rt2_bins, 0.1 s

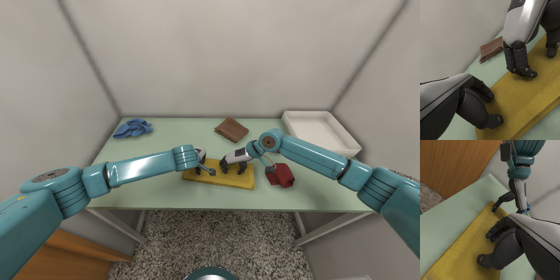R 482 -132 821, 0 0 -100, 26 96 0, 40, tips 15 20 124, 21 74 126, 5 75 125. L 518 2 820, 1 0 -100, -97 26 -1, 40, tips 15 -19 125, 21 -74 125, 4 -74 125. Base. Head -5 46. Camera 147 -7 1366, 69 -6 -72, -9 -100 0

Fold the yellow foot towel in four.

0 125 129 128 128 129 120 150 128 128 128 128 128 128 128 128 128 129 127 128 128 129 121 144 128 128 128 128 128 128 128 128 128 128 128 128 128 128
